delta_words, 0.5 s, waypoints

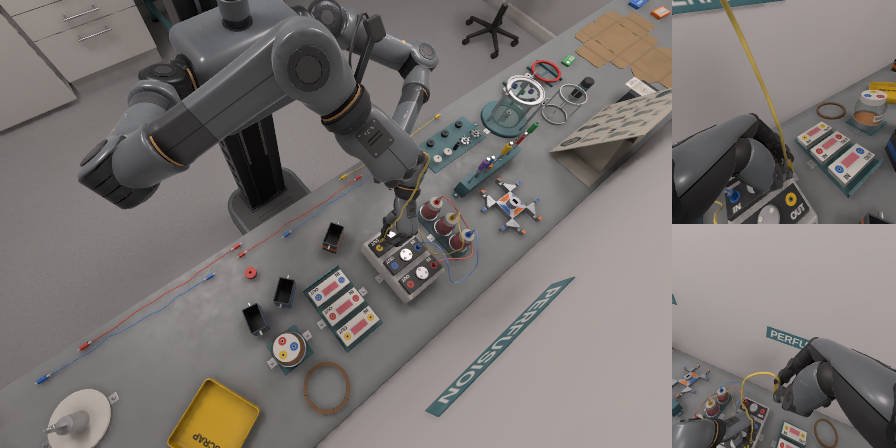R 126 414 279, 34 90 26, 63 -2 -77, 0, tips 17 39 123, 24 59 127, 6 31 113, -14 43 56. L 180 811 309, -37 91 -18, -41 2 91, 0, tips 14 -39 122, 24 -57 126, 6 -45 120, -13 -41 58. Base. Camera 1780, 5 92 40, 100 -6 0

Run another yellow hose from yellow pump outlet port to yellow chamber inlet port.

R left 43 down 75 near 32 tipnear 1 cw 1 tipleft 1t508542474i497455474m500497497r500500500 L right 13 up 61 away 14 ccw 8t512455471i497537480m500516489r500500500 B500500500
